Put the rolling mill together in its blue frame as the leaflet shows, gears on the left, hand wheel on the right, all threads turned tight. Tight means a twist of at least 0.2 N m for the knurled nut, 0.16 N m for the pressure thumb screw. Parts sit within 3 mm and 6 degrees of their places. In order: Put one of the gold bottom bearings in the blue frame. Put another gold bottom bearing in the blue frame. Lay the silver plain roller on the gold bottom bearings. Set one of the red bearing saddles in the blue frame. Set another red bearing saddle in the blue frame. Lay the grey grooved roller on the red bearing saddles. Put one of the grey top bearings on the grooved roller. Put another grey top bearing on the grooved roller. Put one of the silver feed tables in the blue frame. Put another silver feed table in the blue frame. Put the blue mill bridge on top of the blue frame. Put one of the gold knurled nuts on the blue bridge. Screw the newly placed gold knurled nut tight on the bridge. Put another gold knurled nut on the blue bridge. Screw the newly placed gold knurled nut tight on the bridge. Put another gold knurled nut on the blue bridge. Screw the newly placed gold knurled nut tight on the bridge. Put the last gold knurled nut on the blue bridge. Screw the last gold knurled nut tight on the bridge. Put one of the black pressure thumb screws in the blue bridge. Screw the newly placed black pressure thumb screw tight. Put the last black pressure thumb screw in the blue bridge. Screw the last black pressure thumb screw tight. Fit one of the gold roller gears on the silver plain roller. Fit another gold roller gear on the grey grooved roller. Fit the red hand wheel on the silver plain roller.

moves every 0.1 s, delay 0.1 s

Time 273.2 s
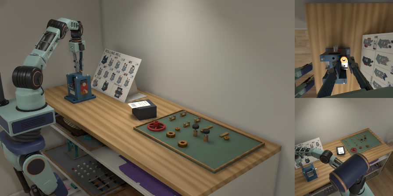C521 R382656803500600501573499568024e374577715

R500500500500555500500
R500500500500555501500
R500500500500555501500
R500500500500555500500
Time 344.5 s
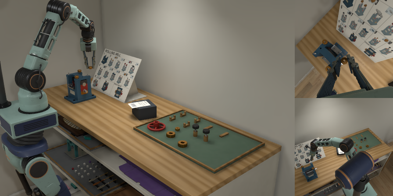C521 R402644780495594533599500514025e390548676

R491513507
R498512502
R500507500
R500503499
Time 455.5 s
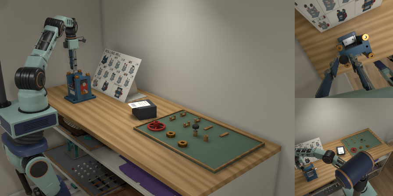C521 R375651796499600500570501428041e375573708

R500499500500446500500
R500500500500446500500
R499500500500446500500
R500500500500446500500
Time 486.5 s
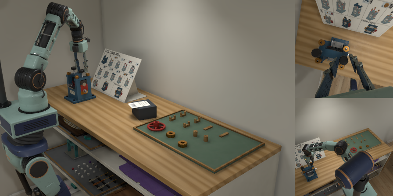C521 R392649776502600506593500464043e386555689

R500501500496500502500
R500500500
hold
hold
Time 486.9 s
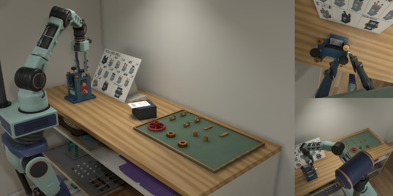C521 R392650776500600500593501464043e387557691

hold
hold
R499500499500501500500
hold
R500500500500496500500
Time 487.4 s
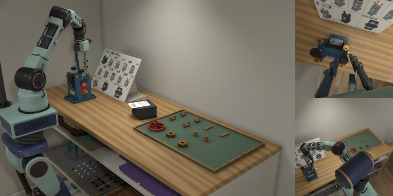C521 R392650776500600501593501464043e387557691

R500500500500477500500
R500500500500456500500
R500500500500447500500
R500500500500446500500
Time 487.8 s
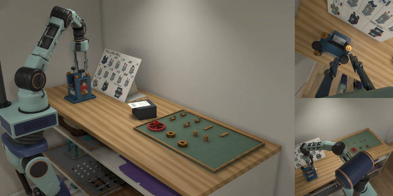C521 R392650776500600500600500508043e390558690

R500500500500446500500
R500501500500445500500
R500500500500445500500e515508499
R500500500500446500500
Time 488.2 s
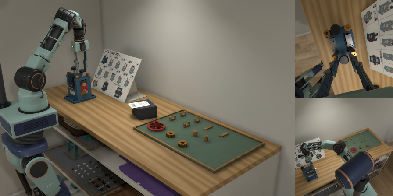C521 R392650776500600500561500579043e396561690

R500500500500446500500
R499500501501445500500
R500500500500445500500
R500500500500446500500
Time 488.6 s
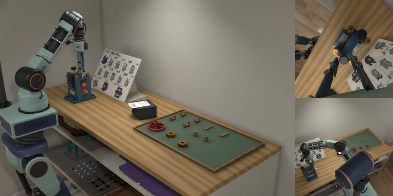C521 R392650776500600501482499598043e401564690

R500500500500445500500
R500500500500449500485
R500500500500468500500e510508500
hold
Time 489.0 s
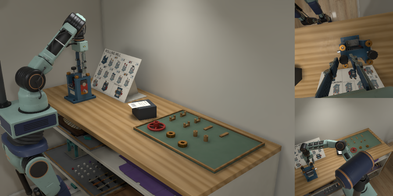C521 R392650776500600500419500558040e406568690

hold
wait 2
R499501500500500500494
hold
hold
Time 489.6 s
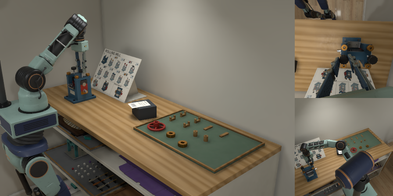C521 R392650776501600500417500556033e406568690

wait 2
R499501500500523501500
R499501500500546501500
R499501500500554500500
R499501500500555500500
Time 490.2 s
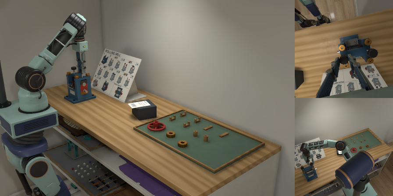C521 R392650776500600501440499580033e404566689

R500501500499556500500
R500501500499556500500
R500500500499555500500
R500500500500555500500
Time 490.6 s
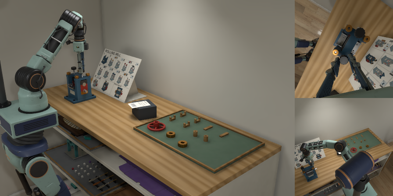C521 R392650776500600500530500595033e397561690

R500500500500555500500e489495501
R500500500499555500500
R500500500499556500500
R500500499500556499500
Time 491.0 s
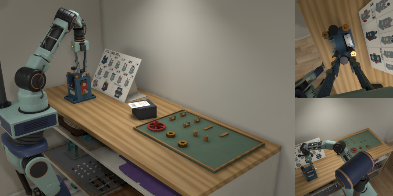C521 R392650776499600500591500541033e391559690

R500500499500555499500
R500500499499555500500
R500500499499554500500
R500500499500554500500
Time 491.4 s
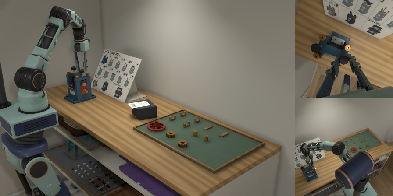C521 R392650776500600501595500469032e387557691

R500500499500555500500e491497501
R500500500500555500500
R500500499500555500500
R500500500499555500500
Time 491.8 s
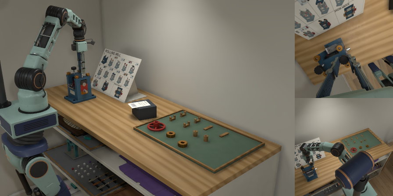C521 R392650776500600501531501405032e381556692

R500500500499555500500
R500500499500554499500
R500500500500556499500
R500500500500555500500
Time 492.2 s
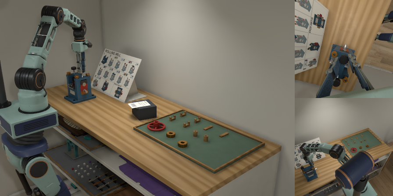C521 R392650776500600501459501409032e376555693

R500500500500555500500
R500500500500551500510
R500500500499531499508
R501500500499511499500
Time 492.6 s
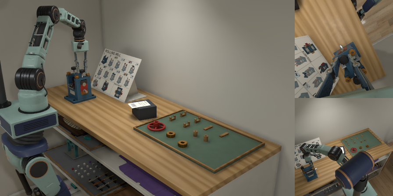C521 R392650776499600501406500467034e371555694

R500500500500502500500
R500500499500496500500
R500500500500476500500
R500500500500456500500
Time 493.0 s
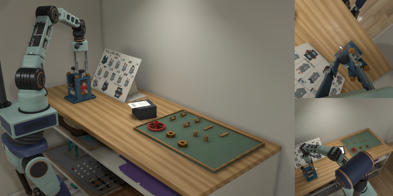C521 R392650775500600500405500470041e371556694

R500500500500446500500e516500496
R500500500500445500500
R501500500500445500500
R500500500500445501500
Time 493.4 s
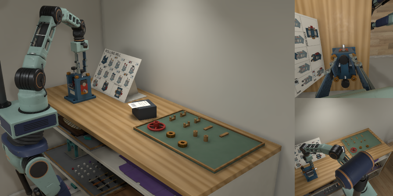C521 R392650776500600501456501410041e377556692

R499500500500445501500
R500500501500445500500
R500501500500446500500
R500501500500445500500
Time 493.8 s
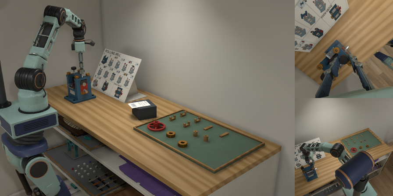C521 R392650776500600501536501407041e382556692

R500500500500444500500
R500500500500445500500
R500500500500446500500
R500500500500445500500
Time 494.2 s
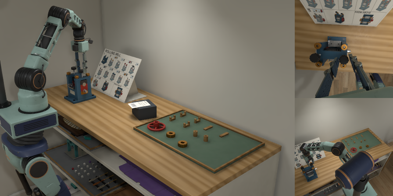C521 R392650776500600501594500465041e387558691

R500500500500445500500
R499500500500445500500
R499500500500445500500e516506499
R500500500500446500500
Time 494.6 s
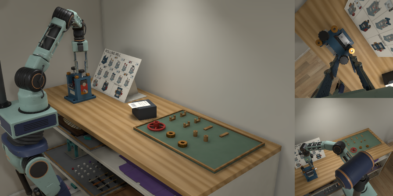C521 R392650776500600501588500547041e393560690

R501500500500446500500
R500500500500445500500
R499500500500445500500
R500500500500445500500
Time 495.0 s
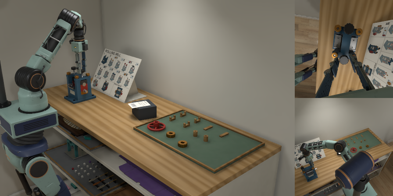C521 R392650776500600500524500597041e399563690

R500501500500445500500
R500500500500445500500
R500500500500446500500e514511499
R500500500501449500486
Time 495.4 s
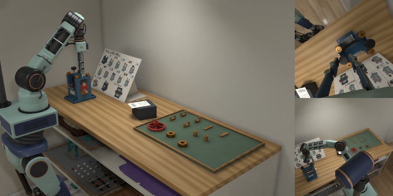C521 R392650776500600500453500588041e402565690

R500501500500468500500
R500500500500489500500
hold
hold
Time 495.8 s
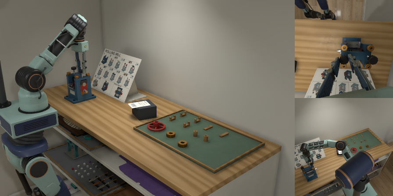C521 R392650775500600500416500555033e406568690

hold
R499500500500524500493
R499500500500547500504
R499500500500555500500
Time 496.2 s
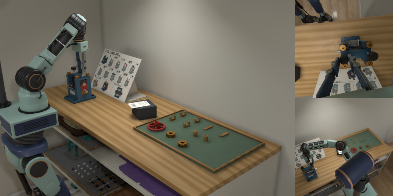C521 R392650776500600500440500580032e404566689

R500500500500555500500
R500500500500555500500
R500500500500555500500e490494501
R500500500500556500500
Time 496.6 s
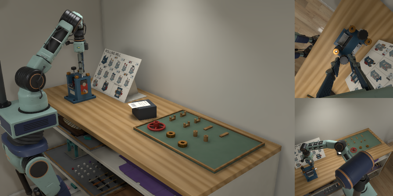C521 R392650776500600501520499598032e398562690

R500500500499556500500
R500500500499555500500
R500500500500555500500
R500501499500555500500
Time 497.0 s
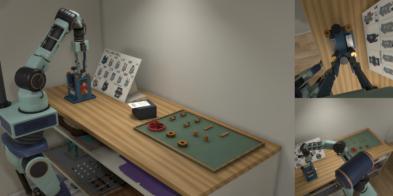C521 R392650776500600501586500551032e393559690

R500501499499555500500
R500501499499554500500
R500501499499555500500
R500501499500555500500
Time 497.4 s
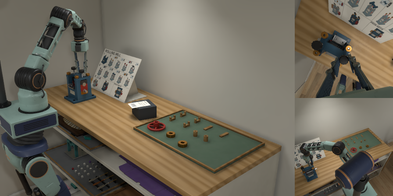C521 R392650776500600501595500470032e387557691

R500501499500556500500e490497502
R500501499500556500500
R500501499499555500500
R500501499499555500500
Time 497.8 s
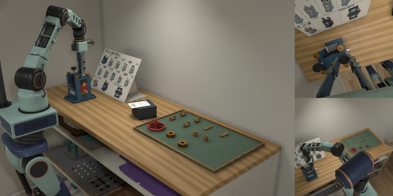C521 R392650776500600501540501408032e382556692

R500501499500554500500
R500501499500555500500
R500501500500556500500
R500500500499554500500
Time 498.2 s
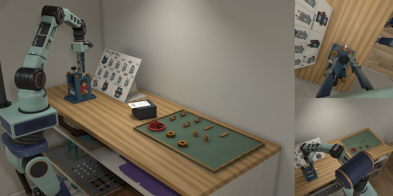C521 R392650776499600501459501409032e376555693

R500500500499554499500
R500500500500555499500
R500500500500552500510e492500502
R500500500500532500508
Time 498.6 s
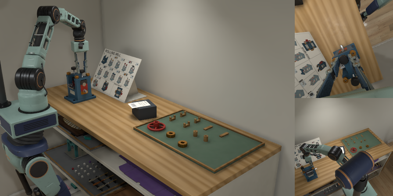C521 R392650776499600500406499467035e371556694

R501500500500511499500
R500500500
R500500500500496500500
R500500500500476500500
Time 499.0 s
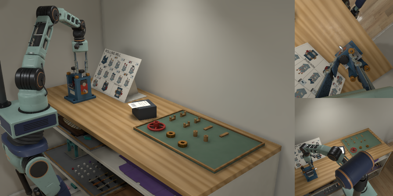C521 R392650776500600500403500475041e371555694

R500500500500456500500
R500500500500447500500
R500500500500445500500
R500500500500445500500
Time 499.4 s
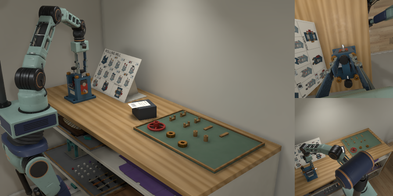C521 R392650776500600500446500416041e375555693

R500500500500444500500
R500500500500445500500
R500500500500445500500
R500501500500445500500
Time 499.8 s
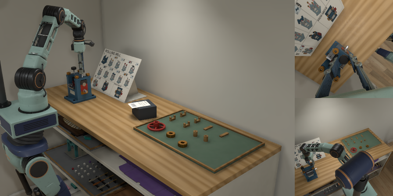C521 R392650776500600501527501404041e380556692

R500501500499445501500
R500500500499446501500e516505499
R500500501500446500500
R500500500501445500500
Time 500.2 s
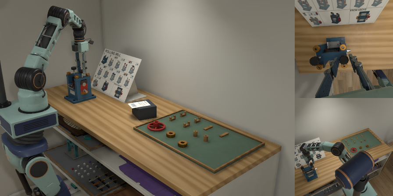C521 R392650776500600500589500455041e386557691

R499500500500445500500
R500500500500445500500
R500500500500444500500
R500500500500445500500
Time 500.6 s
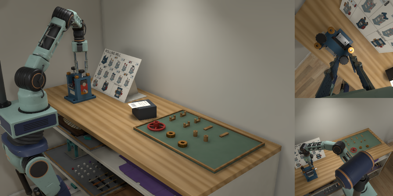C521 R392650776500600501593500538041e392559690

R499500500500446500500
R500500500500445500500e516508499
R500500500500445500500
R500500500500446500500
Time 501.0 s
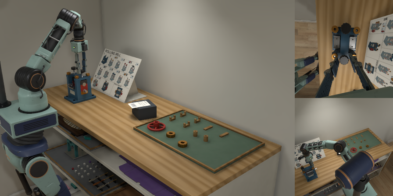C521 R392650776500600500534500594041e398562690

R499500500500445500500
R500501500500445500500
R501500500500446500500
R500500500500445500500
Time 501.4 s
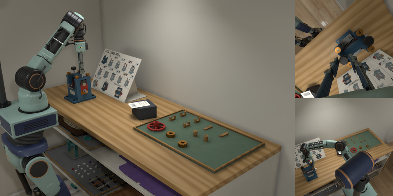C521 R392650776500600500453500588041e403566690

R499500500500449500485
R500500500500469500500e509508500
hold
hold
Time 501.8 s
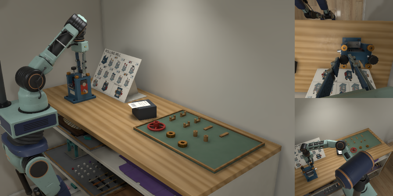C521 R392650775500600500417500556033e406568690

R499500501500500500500
R500500501500500500492
hold
hold
R500500501501523500500
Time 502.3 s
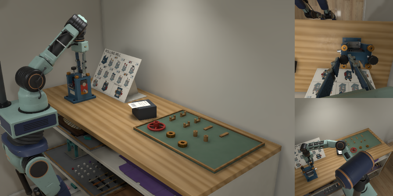C521 R392650775500600500417500556032e406569690

R500500501501547500500
R500500501500555500500
R500500500500555500500
R500501500500554500500
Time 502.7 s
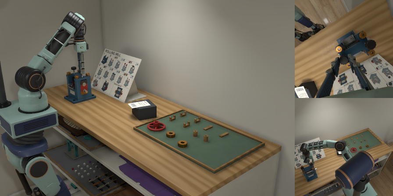C521 R392650776500600500479500598032e401564690

R500501500500554500500
R500501500500555500500
R500501500499556500500e489495501
R500501500499555500500
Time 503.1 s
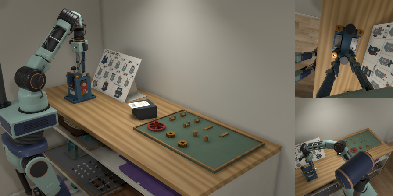C521 R392650776500600501558500581032e396561690

R500501499499555500500
R500501499499554500500
R500501499499555500500
R500501499499556500500
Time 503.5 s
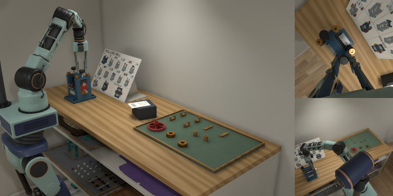C521 R392650776500600501599500511032e390558691

R500501499499556500500
R500501499499555500500
R500501499500555500500e491498502
R500501499500555500500
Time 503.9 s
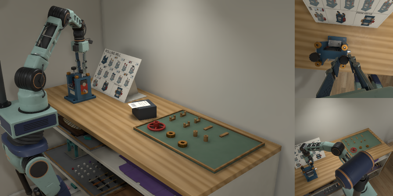C521 R392651776500600501574500433032e385557691

R500501499500555500500
R499501499500555500500
R499501499500556500500
R499501499500555500500
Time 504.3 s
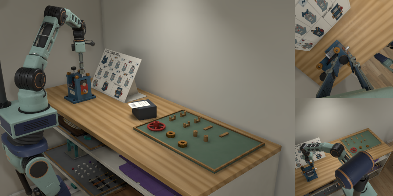C521 R392651776500600501510501400032e381556692

R499501500500554500500
R500501500500554500500
R500501500500555500500
R500501500500555500500
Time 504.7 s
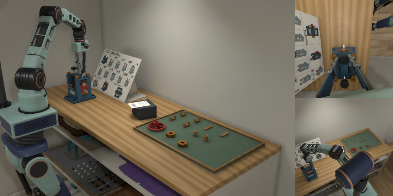C521 R392651776500600501433500426032e375555693

R500501500500552500510
R500501500500532500508
R500500500500511500500
hold
